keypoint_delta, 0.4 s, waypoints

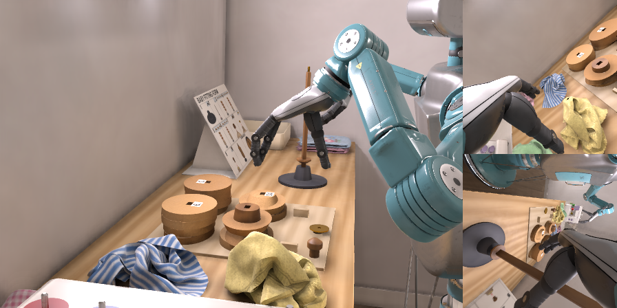R 289 288 1727, -77 62 15, -4 18 -98, 96, tips 15 -19 119, 21 100 125, 4 103 125. L 112 237 939, 0 100 0, 98 0 -22, 96, tips 15 12 123, 21 -106 124, 4 -106 125. Base. Camera 1289, 1 24 97, 100 -2 0

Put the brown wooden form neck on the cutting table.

R472467455560515533532537567t500516505i500497500m500493500 L500500500
